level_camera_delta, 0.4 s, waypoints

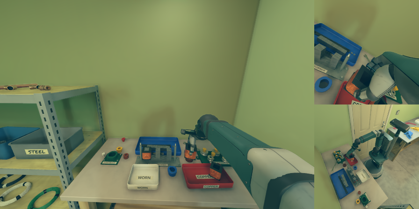R 182 381 489, -13 99 3, 23 0 97, 52, tips 15 12 124, 21 79 125, 4 80 125. Camera 1424, 0 26 96, 100 0 0

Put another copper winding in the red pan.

R574534470499518499485t502523496i500484497m500492498
